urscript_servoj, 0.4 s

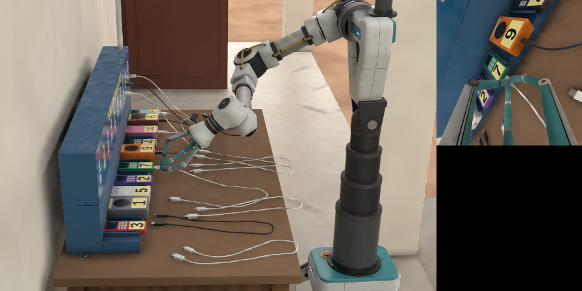R joints 64 11 -99 91 12 -80 -82, 690 90 54, 76 -3 -65, -65 3 -76, 2, tips 0 -2 195, 10 2 198, -10 2 198. Torso joints 379. Base. Camera 671 2198 1052, -7 -91 -40, -100 7 0
servoj([1.1198, 0.1964, -1.7306, 1.5873, 0.2021, -1.3974, -1.4234])
rq_move(253)
set_thumb([0.000, -0.002, 0.195])
set_index([0.010, 0.002, 0.198])
set_middle([-0.010, 0.002, 0.198])
set_torso([0.379])
set_base([0.000, 0.000, 0.0000])

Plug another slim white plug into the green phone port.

servoj([1.1266, 0.1893, -1.7261, 1.5548, 0.2115, -1.3727, -1.4340])
rq_move(236)
set_thumb([0.000, 0.004, 0.192])
set_index([-0.016, -0.006, 0.187])
set_middle([0.016, -0.005, 0.187])
